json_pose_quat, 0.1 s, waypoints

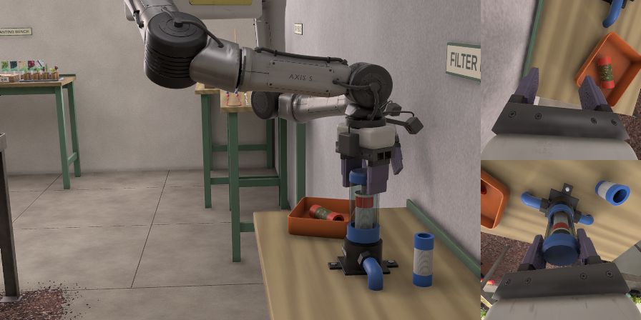R 559 -146 157, 0 0 -100, 96 -28 0, 52. L 433 132 112, 45 -39 -80, -65 -76 0, 70. Camera 1117 -1081 445, -66 72 -22, 74 67 -2
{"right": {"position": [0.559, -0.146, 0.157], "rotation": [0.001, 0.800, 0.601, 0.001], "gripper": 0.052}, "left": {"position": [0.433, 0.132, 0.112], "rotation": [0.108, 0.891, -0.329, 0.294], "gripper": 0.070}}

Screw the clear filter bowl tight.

{"right": {"position": [0.560, -0.144, 0.157], "rotation": [0.001, 0.869, 0.495, 0.001], "gripper": 0.062}, "left": {"position": [0.433, 0.132, 0.113]}}
